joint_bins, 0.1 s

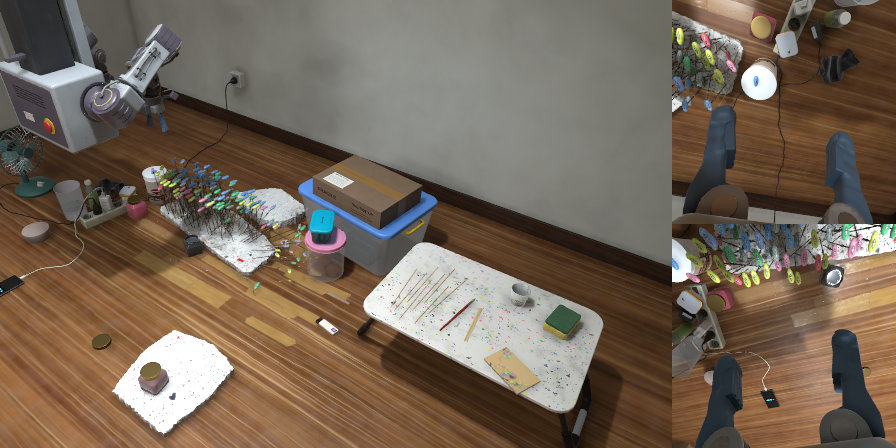R joints 122 -2 61 107 53 -22 18, 312 -5 492, 0 0 -100, 0 -100 0, 72. L joints 149 7 -16 125 -3 -23 -16, 323 310 500, 0 0 -100, 0 100 0, 72. Torso joints 40. Base. Camera -690 -1492 1306, 66 45 -60, 57 -82 2

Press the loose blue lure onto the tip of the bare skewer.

128 128 127 125 128 127 125 255 127 128 129 125 128 126 129 255 128 134 129 124
